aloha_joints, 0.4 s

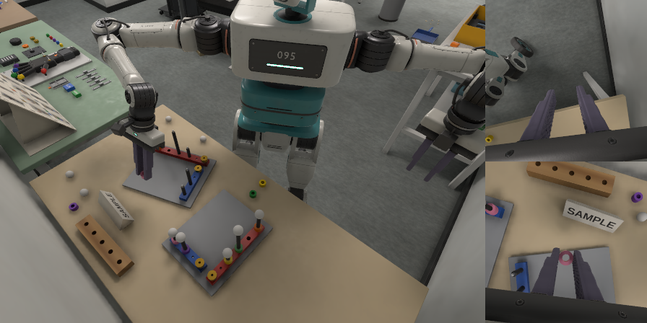R joints 83 84 -90 129 -112 79 70, 400 -382 127, 28 -12 -95, -39 -92 1, 24. L joints 95 92 -78 126 -80 103 -2, 309 400 227, 0 0 -100, 60 80 0, 37. Torso joints 345. Base. Camera 837 20 804, -62 -13 -77, -20 98 0
[1.651, 1.599, -1.367, 2.193, -1.402, 1.803, -0.032, 0.29, 1.443, 1.467, -1.572, 2.250, -1.961, 1.371, 1.227, 0.19, 0.345, 0.000, 0.000, 0.000]

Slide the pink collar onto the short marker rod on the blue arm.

[1.671, 1.601, -1.389, 2.195, -1.404, 1.800, -0.033, 0.29, 1.483, 1.229, -1.652, 2.356, -2.015, 1.428, 1.433, 0.16, 0.346, 0.000, 0.000, 0.000]
